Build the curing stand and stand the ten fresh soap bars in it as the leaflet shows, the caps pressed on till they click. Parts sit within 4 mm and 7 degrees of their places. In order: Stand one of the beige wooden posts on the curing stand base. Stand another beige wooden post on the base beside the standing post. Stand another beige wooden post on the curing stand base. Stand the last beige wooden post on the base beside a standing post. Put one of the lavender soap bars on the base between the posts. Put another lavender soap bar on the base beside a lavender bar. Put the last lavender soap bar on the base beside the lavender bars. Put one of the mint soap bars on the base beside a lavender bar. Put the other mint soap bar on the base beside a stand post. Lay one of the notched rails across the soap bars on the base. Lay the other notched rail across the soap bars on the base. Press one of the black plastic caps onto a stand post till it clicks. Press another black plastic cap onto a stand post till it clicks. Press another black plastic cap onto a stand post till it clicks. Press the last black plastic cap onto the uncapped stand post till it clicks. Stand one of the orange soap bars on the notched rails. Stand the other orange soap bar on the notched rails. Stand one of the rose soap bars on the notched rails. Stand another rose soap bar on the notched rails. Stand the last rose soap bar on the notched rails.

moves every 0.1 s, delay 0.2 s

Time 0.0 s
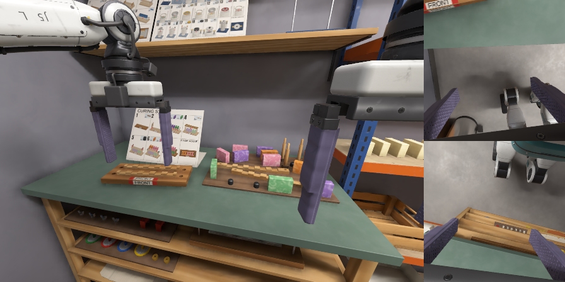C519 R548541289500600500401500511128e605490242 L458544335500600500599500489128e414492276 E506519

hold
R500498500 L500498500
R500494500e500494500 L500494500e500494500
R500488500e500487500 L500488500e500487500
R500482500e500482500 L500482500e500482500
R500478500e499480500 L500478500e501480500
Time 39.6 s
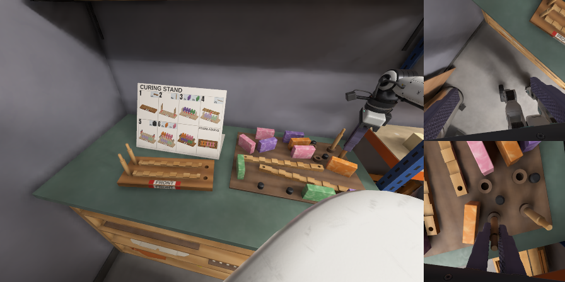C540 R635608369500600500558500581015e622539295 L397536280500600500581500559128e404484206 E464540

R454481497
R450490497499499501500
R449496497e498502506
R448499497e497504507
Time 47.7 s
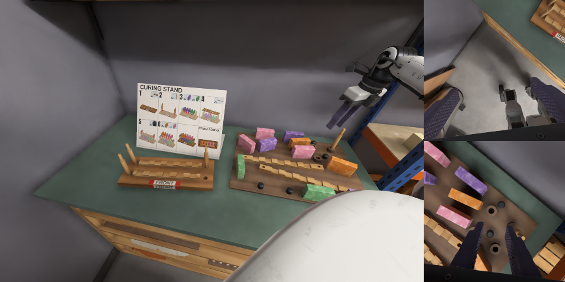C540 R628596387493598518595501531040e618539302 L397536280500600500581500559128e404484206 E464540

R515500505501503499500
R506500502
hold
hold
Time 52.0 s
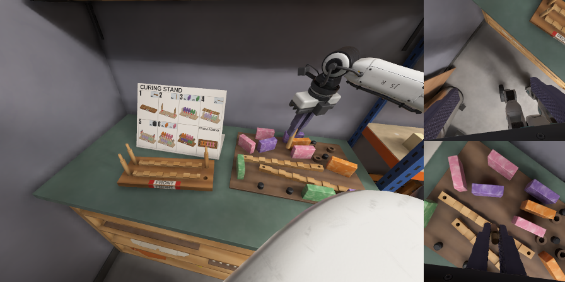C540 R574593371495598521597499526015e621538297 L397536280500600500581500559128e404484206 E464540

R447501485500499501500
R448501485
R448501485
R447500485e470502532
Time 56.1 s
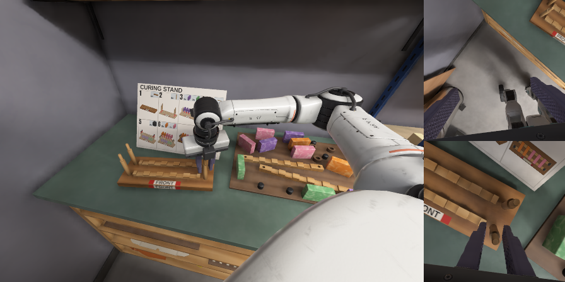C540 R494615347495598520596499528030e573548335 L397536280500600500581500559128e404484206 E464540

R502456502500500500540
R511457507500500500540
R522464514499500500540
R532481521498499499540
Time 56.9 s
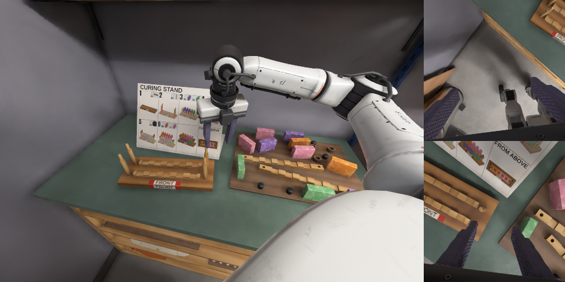C540 R508591355494598519596500529069e584540331 L397536280500600500581500559128e404484206 E464540

R540517526499500499500
R540517526
R541517526500499499500
R541517526499499499500
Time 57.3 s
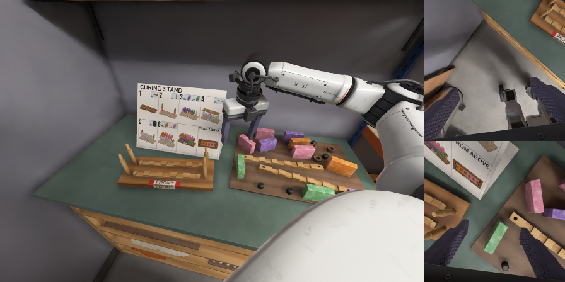C540 R526598367495599516595500530092e597542324 L397536280500600500581500559128e404484206 E464540

R540517526
R539517526500499500500
R540517525500499500500
R536514523
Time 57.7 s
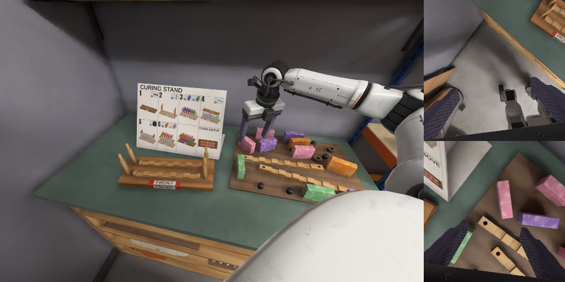C540 R544606379495599515595500532092e603542319 L397536280500600500581500559128e404484206 E464540

R530512519500500499500
R522509514
R515506510500500499500
R508503506500500500500
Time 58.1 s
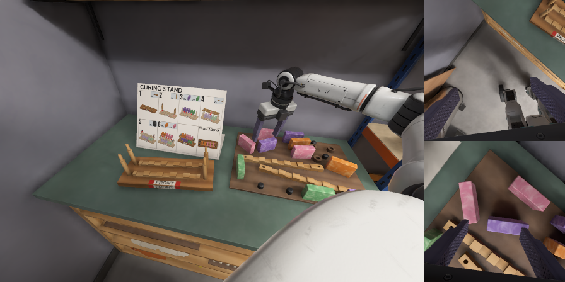C540 R560612389495599513595500533092e605543318 L397536280500600500581500559128e404484206 E464540

hold
R500500500
hold
hold
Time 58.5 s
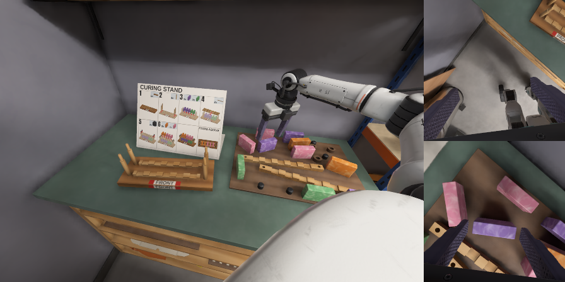C540 R564614392495599513594500533092e605543318 L397536280500600500581500559128e404484206 E464540

hold
R501506499
R501512499
R501517499
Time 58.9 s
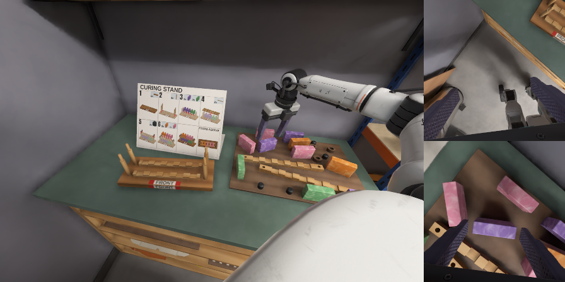C540 R564614392495599513594500533092e605543318 L397536280500600500581500559128e404484206 E464540

R500519500e499499503
R500517500
R500510501
R500505500
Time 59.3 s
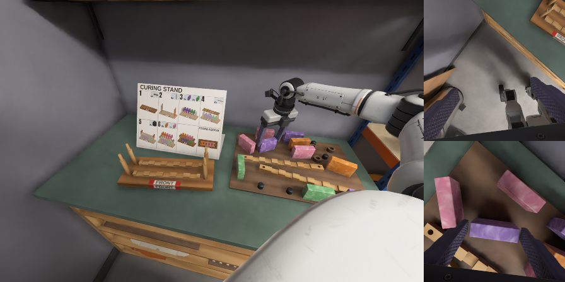C540 R564622391495599513594500533092e605543318 L397536280500600500581500559128e404484206 E464540

R500501500
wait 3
R500500500500500500460
R500500500500500500460
R500500500500500500460
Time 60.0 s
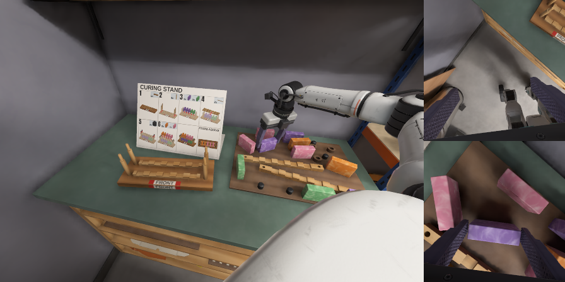C540 R564624391495599513594500533092e604544318 L397536280500600500581500559128e404484206 E464540

R500500500500500500460
R500498500500500500490
R500489500500500500490
R499476500500500500490
R497463499
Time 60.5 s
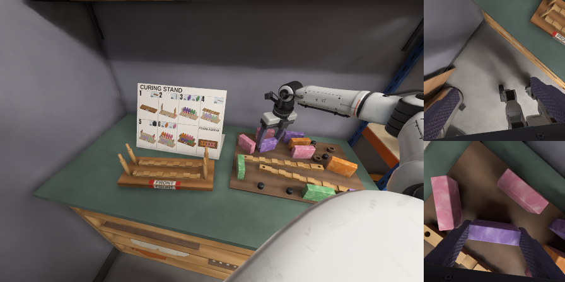C540 R564624391495599513594500533083e604544318 L397536280500600500581500559128e404484206 E464540

R493454498500498500500
R484453496500496500500
R474458494500494500500
R464466492499491499500
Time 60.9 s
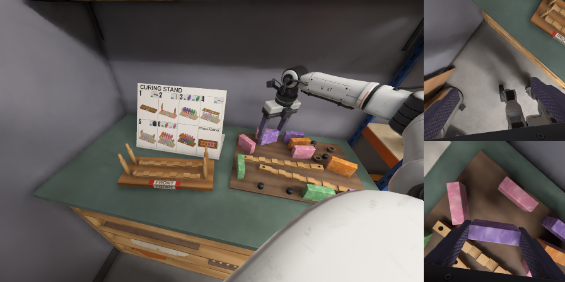C540 R563609391495599514594500534083e605541318 L397536280500600500581500559128e404484206 E464540

R457475489499489500500
R453484488500488500500
R450491488500487500500
R449494488500487500500
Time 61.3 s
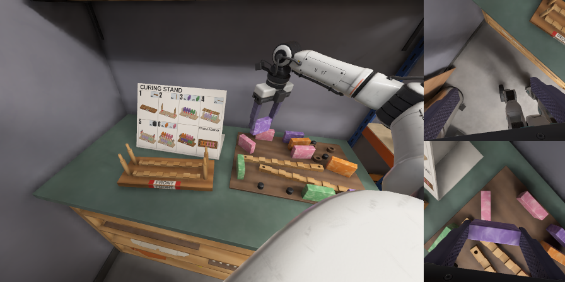C540 R548593387494599512589500546083e600540322 L397536280500600500581500559128e404484206 E464540

R449495487500487501500e475496514 Le500500499
R450495487500487501500
R450495487500488500500
R450496487500488500500
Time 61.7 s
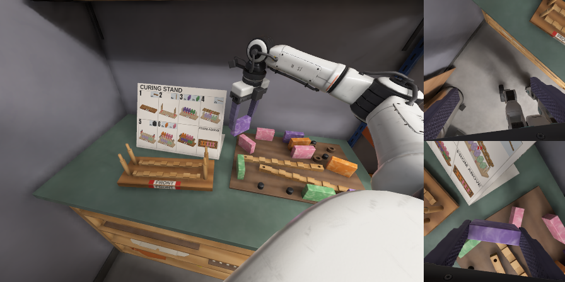C540 R526590381492599511578500562083e589539329 L397536280500600500581500559128e404484206 E464540

R450496488500487501500
R450495488500487501500
R450495487500487500500
R449495487500487500500
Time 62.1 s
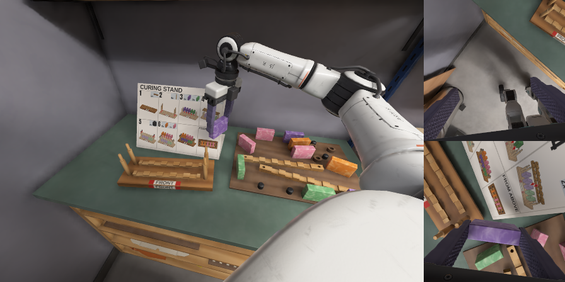C540 R503588376490599509564500576083e575538335 L397536280500600500581500559128e404484206 E464540

R449495487500488501500
R450496487501488501500
R450496487501487501500
R450498487500487500500
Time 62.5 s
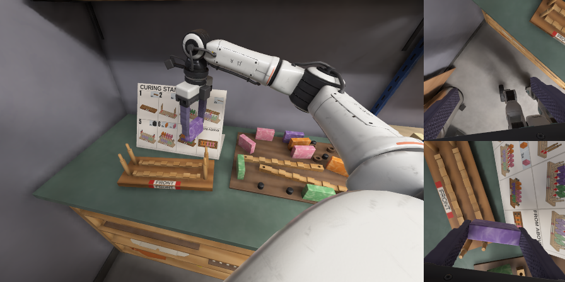C540 R481586370488599506548500588083e556537338 L397536280500600500581500559128e404484206 E464540

R450501487500488500500
R450505488501488501500
R451509488501487501500
R454516488501488501500
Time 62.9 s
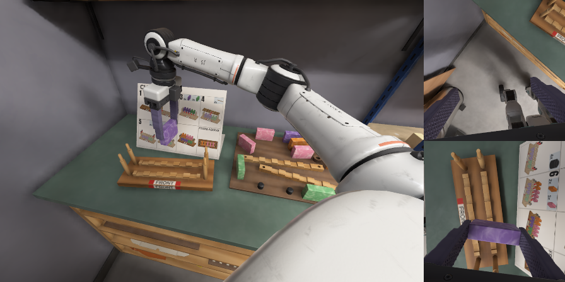C540 R459586364488599503530501595083e536536336 L397536280500600500581500559128e404484206 E464540

R457524490501489501500
R466533492501491500500
R475539494500494500500
R486536497500497501500
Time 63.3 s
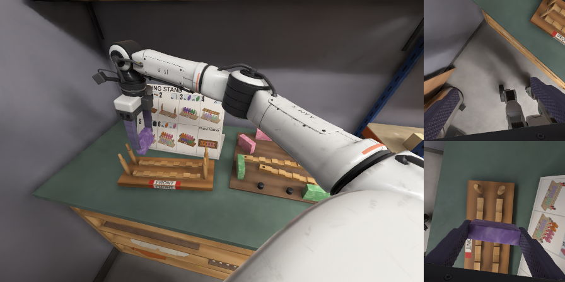C540 R438593358486599501512500599083e516537328 L397536280500600500581500559128e404484206 E464540

R494530500
R499522501
R500516500
R500508500
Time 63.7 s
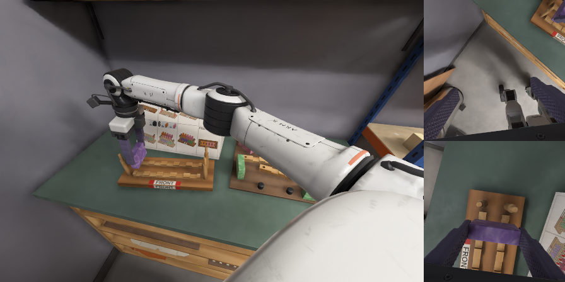C540 R430608357486599500506500600083e507544323 L397536280500600500581500559128e404484206 E464540

hold
hold
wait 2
R501504499500499500500
R502508499
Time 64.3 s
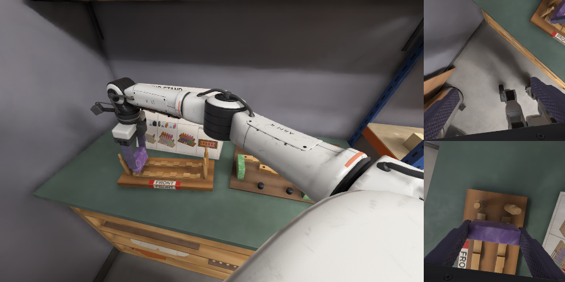C540 R430613357486599501506500600083e507546323 L397536280500600500581500559128e404484206 E464540

R502510499
R501508500
R500506500
R500505500
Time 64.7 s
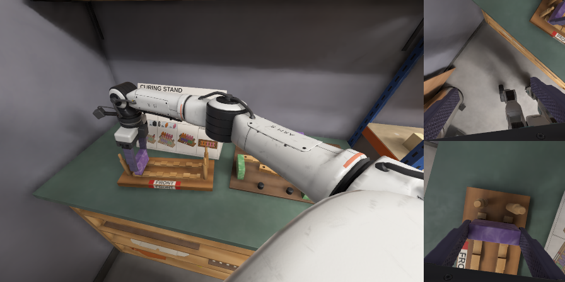C540 R431616356486599500505500600083e508547323 L397536280500600500581500559128e404484206 E464540

hold
hold
R500500500501500500500
hold
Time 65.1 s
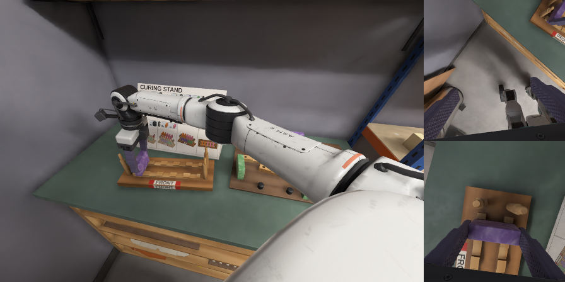C540 R431618356486599500505500600083e508549323 L397536280500600500581500559128e404484206 E464540

R500501500500500500515
hold
hold
hold
